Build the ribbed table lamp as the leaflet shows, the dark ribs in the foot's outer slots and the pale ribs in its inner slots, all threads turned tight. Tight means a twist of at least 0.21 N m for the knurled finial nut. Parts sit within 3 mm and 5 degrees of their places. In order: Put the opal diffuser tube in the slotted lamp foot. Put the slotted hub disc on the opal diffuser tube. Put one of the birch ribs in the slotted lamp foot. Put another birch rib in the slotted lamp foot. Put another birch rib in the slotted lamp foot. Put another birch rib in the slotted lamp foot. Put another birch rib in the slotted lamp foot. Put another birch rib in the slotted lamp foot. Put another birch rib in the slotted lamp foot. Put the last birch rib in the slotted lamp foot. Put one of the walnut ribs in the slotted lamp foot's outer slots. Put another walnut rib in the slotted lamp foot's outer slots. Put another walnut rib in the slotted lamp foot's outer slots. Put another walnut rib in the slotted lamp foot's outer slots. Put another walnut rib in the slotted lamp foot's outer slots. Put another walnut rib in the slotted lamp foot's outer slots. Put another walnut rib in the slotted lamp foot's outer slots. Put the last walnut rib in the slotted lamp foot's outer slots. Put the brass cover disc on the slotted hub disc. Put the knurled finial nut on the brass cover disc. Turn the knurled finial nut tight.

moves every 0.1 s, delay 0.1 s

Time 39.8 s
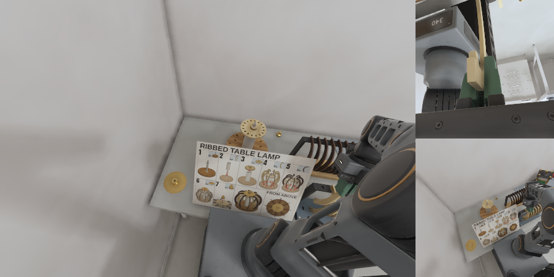C553 R600612289483591462591500458005e551537254

R496448526500535501500
R497457538500533501500
R499471550499528501500
R499483558500524500500
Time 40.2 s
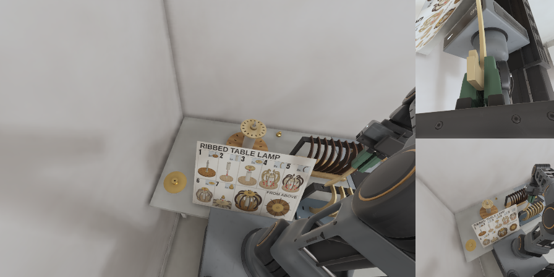C553 R599593299467591474564501423005e553537256

R496492563500522500500
R492499563501521500500
R486505563501522500500
R481508561501524500500
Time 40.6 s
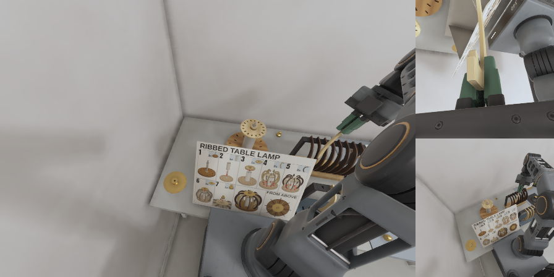C553 R596588328459590487531501405005e563541271

R474511558501526500500
R468513556501529501500
R463512553501531501500
R461510551501533500500
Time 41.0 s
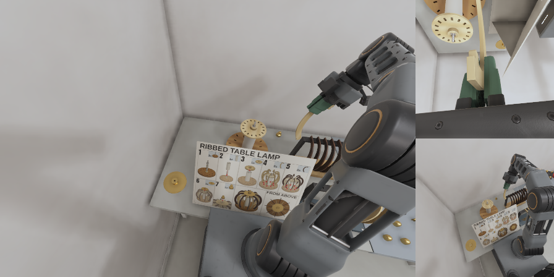C553 R586592350457590502497501400005e563543277

R460505549501534500500
R460500550500536500500
R461497550500537500500
R462497549501536500500
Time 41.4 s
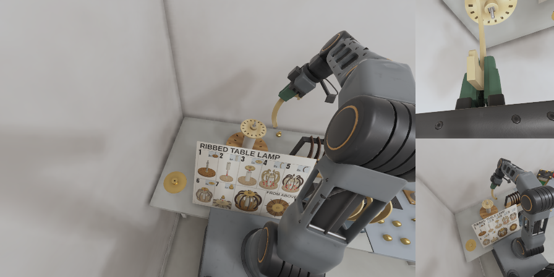C553 R567593375465590525443500418005e557544283

R465508545501534500500
R469523541501531500500
R478538532501529500500
R489548520501528500500
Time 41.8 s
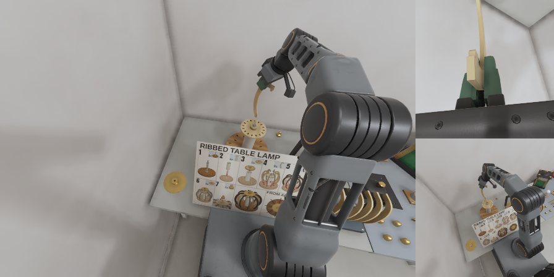C553 R553599393480590539411500454005e552548291

R499556509501526500500
R505560503501522500500
R505557500500515500500
R503550499500508500500
